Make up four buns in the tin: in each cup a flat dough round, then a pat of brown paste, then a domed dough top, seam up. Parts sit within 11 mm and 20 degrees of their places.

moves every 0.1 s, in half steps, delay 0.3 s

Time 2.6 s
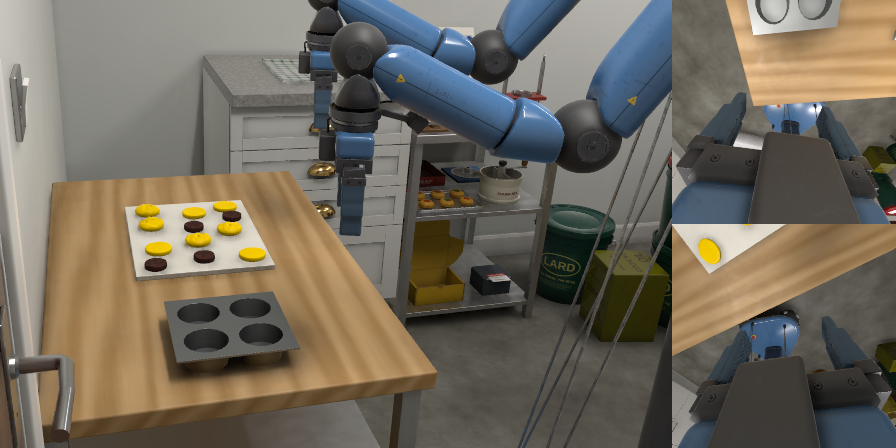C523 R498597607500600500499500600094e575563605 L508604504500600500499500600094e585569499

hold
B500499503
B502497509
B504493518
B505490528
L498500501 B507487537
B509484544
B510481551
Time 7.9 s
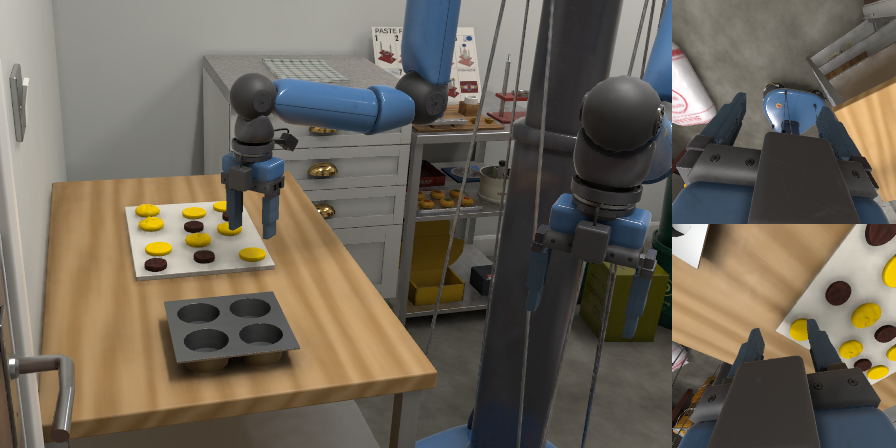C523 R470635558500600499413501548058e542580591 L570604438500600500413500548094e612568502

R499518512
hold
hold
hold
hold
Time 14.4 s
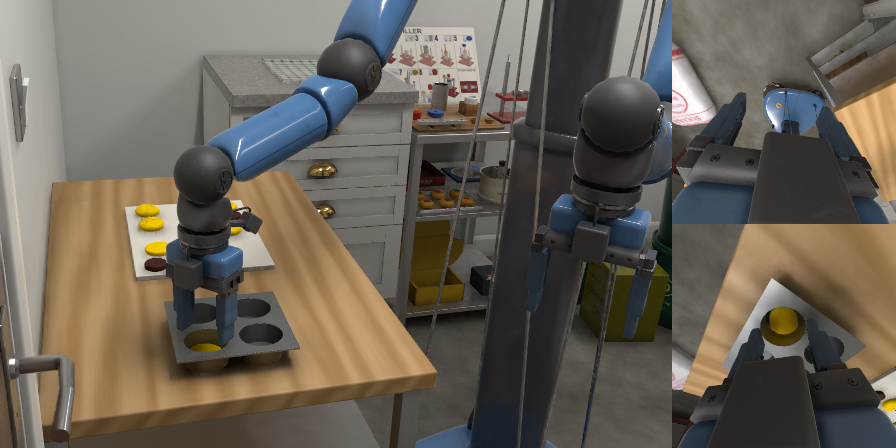C523 R460641487500600500413500548058e508561548 L570604438500600500413500548094e612568502

R463500596
R463500594
R466500592
R465500594
R463500594
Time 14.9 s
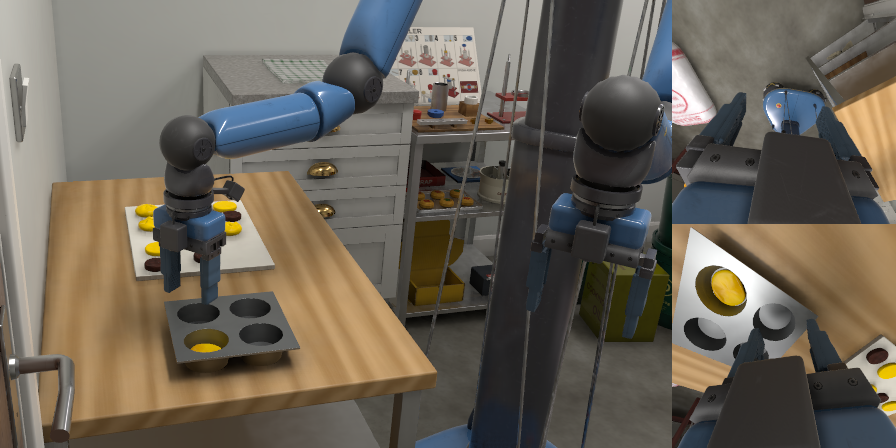C523 R451639510500600500413500548058e510569563 L570604438500600500413500548094e612568502

R463500594
R465500594
R463500594
R464500592
R466502592
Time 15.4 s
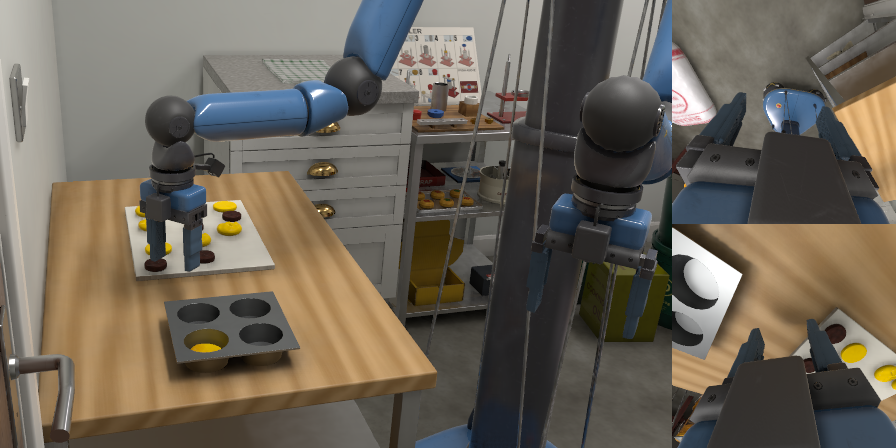C523 R441639536500600500413500548058e511573574 L570604438500600500413500548094e612568502

R467510589
R469516579
R478520554
R488522530
R495514513
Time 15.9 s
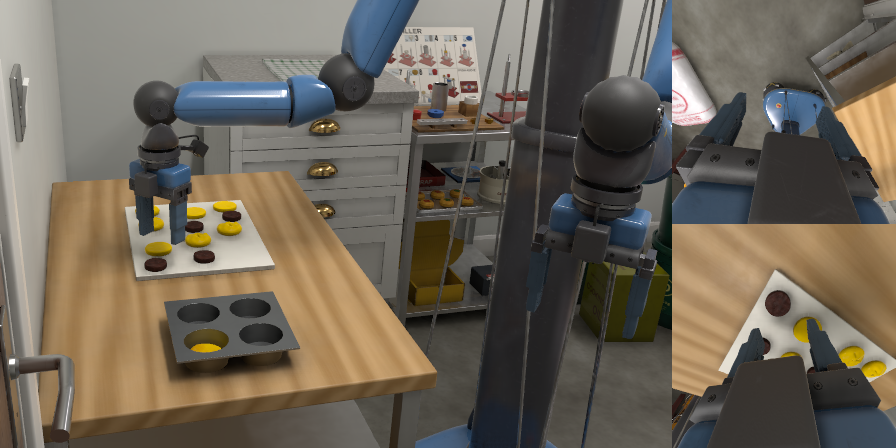C523 R431640562500600500413500548058e508573582 L570604438500600500413500548094e612568502

hold
hold
hold
hold
hold
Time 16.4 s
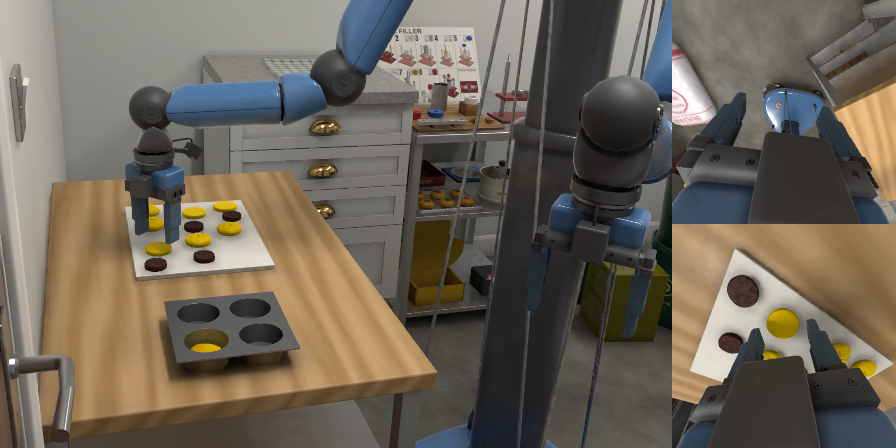C523 R427644570500600500413500548058e505572585 L570604438500600500413500548094e612568502

R502516499
R502530499
R500530500
R500522500500500500480
R500514500
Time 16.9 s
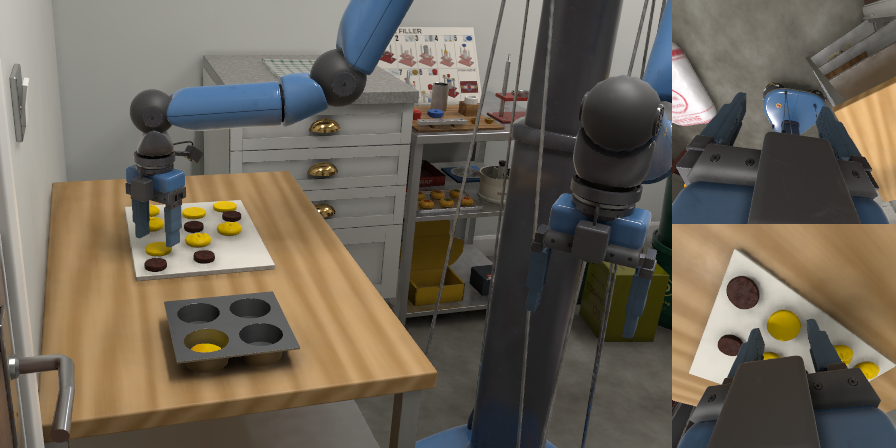C523 R428646570500600500413500548058e505572584 L570604438500600500413500548094e612568502

R500506500
hold
R502500500
hold
hold
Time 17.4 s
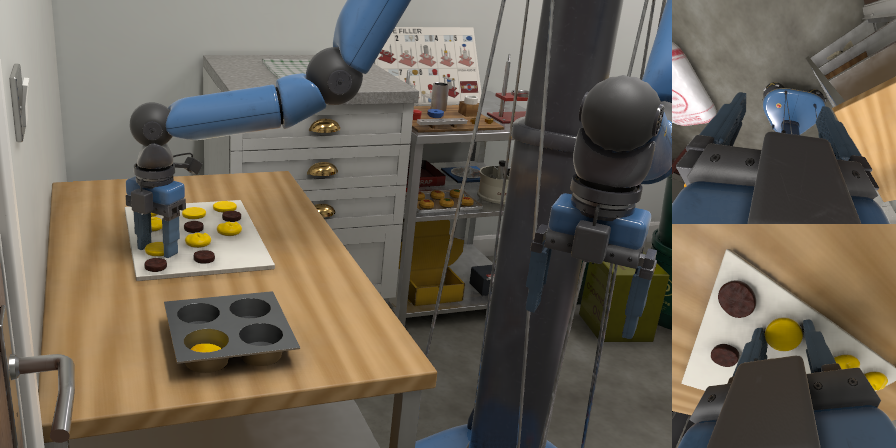C523 R427651570500600500413500549043e503571584 L570604438500600500413500548094e612568502

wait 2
R500498500
R500494500
R500492500
R500488500
R505478495
R510470486
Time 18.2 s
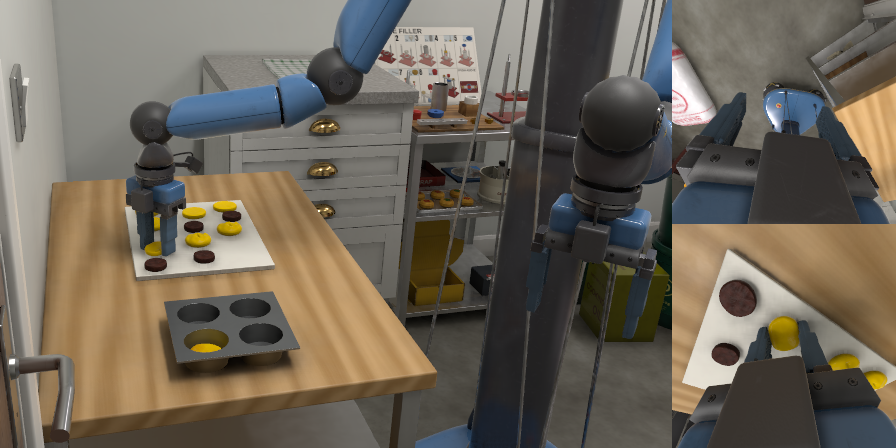C523 R427650570500600500413500548038e503571584 L570604438500600500413500548094e612568502

R520464470
R530460454
R543470437
R550480424
R555490415
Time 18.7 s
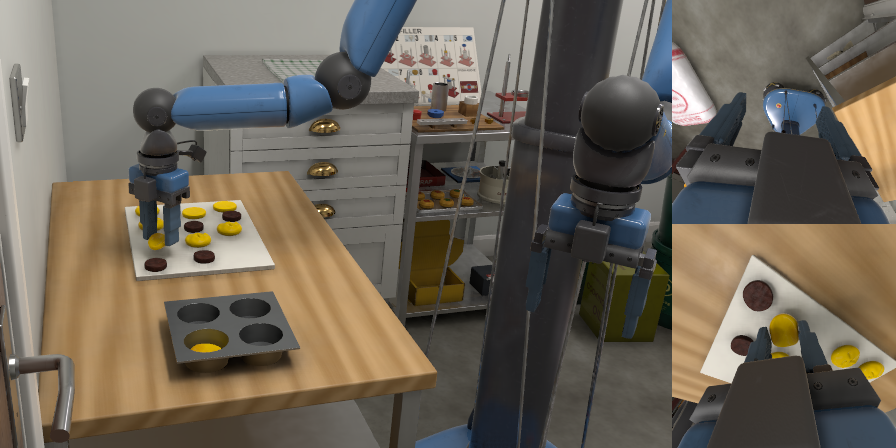C523 R431643565500600500413500549038e507572584 L570604438500600500413500548094e612568502

R555496413
R558498412
R560500412
R558500412
R558498412
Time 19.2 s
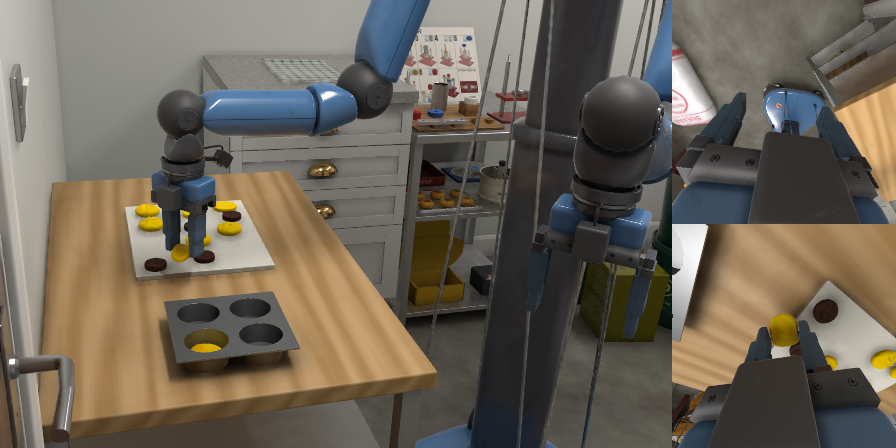C523 R445639543500600500413500549038e516575579 L570604438500600500413500548094e612568502

R558498412
R558500412
R558500412
R557500416
R551502420
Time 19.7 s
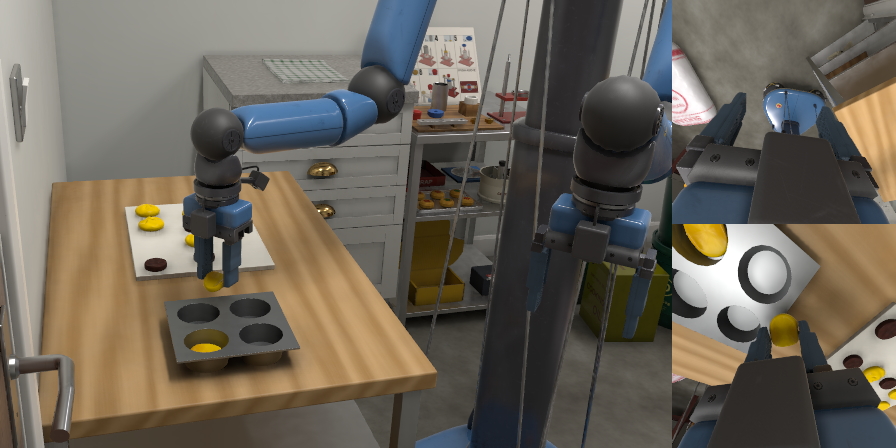C523 R462639518500600501413500549038e521575573 L570604438500600500413500548094e612568502

R545506431
R534506447
R526508463
R516506477
R507504489
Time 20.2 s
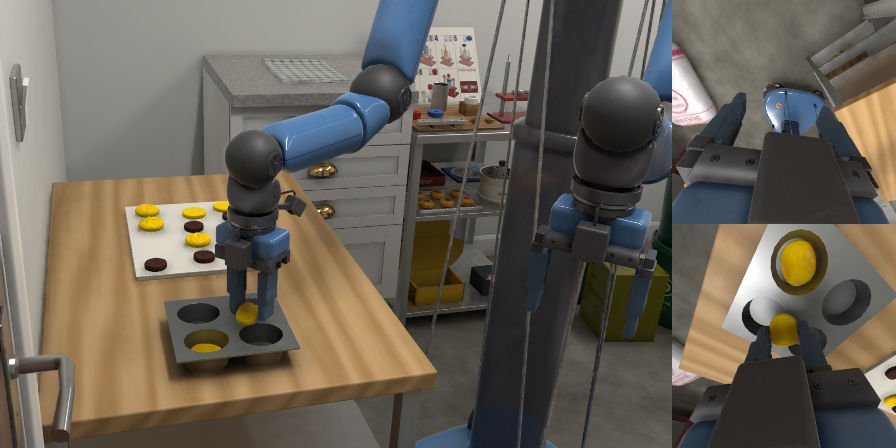C523 R476640497500600501413500548038e521573562 L570604438500600500413500548094e612568502

hold
R500500500
hold
hold
R500512500
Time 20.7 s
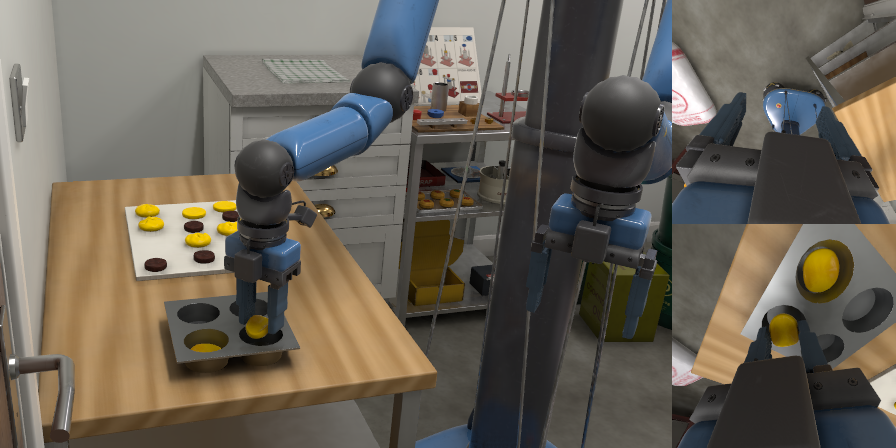C523 R479641492500600500413500549038e522571559 L570604438500600500413500548094e612568502

R500524500500500500520
R498516500
R500504500
hold
hold
hold
